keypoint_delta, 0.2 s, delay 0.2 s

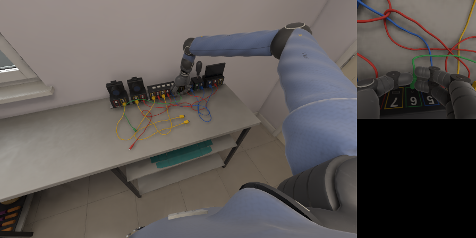R -1 658 805, -21 98 5, -91 -17 -37, 2, tips 0 -18 159, 15 5 161, -15 7 162. Base. Head -19 49. Camera 705, 0 76 65, 100 0 0

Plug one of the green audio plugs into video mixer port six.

R501499500495499499503500502t500507497i500494496m500492496 B500500500
